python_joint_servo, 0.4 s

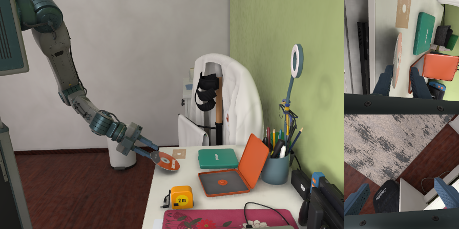R joints 46 0 64 0 -110 0, 724 -240 192, 0 0 -100, 0 100 0, 110. L joints -34 19 120 -37 -58 -16, 347 443 68, 59 59 -56, 39 40 83, 30. Torso joints 816. Camera 1123 -128 515, -72 63 -31, 67 74 -6
right.servo_j([0.796, 0.000, 1.123, -0.001, -1.919, 0.000])
right.gripper.move(0.110)
left.servo_j([-0.591, 0.330, 2.091, -0.652, -1.009, -0.286])
left.gripper.move(0.030)
torso.move(0.816)

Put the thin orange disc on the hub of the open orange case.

left.servo_j([-0.590, 0.328, 2.089, -0.652, -1.008, -0.288])
left.gripper.move(0.000)
